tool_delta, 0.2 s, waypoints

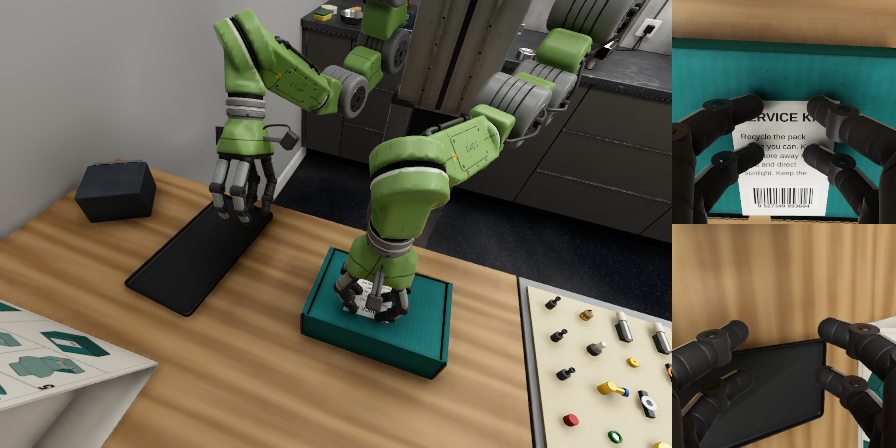R -120 392 386, 0 87 -50, -34 -47 -82, 44, tips 18 -30 147, 18 30 147, -18 30 147, -18 -30 146. L 94 457 258, 0 100 -3, -96 0 29, 27, tips 19 22 147, 18 -21 147, -18 -21 146, -18 22 146. Base. Camera 1427, 6 73 68, 100 -9 0

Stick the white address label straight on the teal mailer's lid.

R500500500500500500499i500500500m500500500r500500500 L498500504500500500501t499500501i500499500m500500500r500502500 B500500500
